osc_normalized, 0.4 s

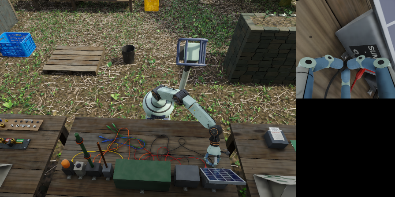R 681 366 41, 66 -2 -75, 34 -88 33, 10, tips 0 -14 132, 10 6 132, -11 7 132. Base. Camera 1264 -62 1359, -67 -2 -74, -3 100 0

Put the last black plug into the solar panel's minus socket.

[0.039, -0.004, -0.004, 0.001, -0.020, 0.003, 1.00, 0.000, 0.000, 0.000, 0.000, 0.000, 0.000, 0.000, 0.000, 0.000, 0.000, 0.000, 0.000]
